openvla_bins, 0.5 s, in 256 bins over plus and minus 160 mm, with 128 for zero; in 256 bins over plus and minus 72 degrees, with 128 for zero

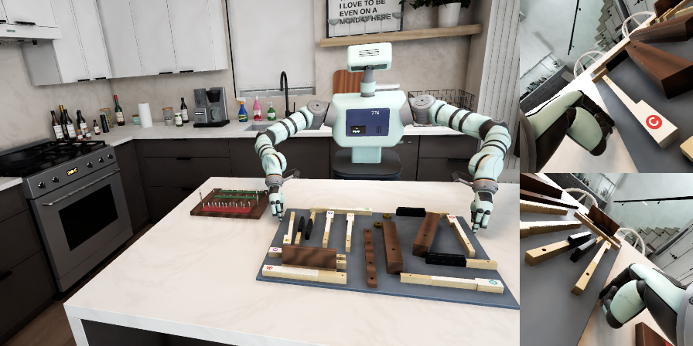R 73 156 1154, 21 96 18, -30 24 -93, 0, tips 17 37 67, 13 46 106, 5 37 63. L 638 167 984, -12 95 27, 28 -23 93, 0, tips 17 -37 68, 14 -44 106, 5 -36 63. Base. Camera 1450, -8 -94 -33

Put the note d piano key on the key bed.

128 129 128 128 128 128 0 128 128 128 129 125 127 128 128 128 128 128 128 128 128 128 0 128 128 128 129 132 127 128 128 128 128 129 128
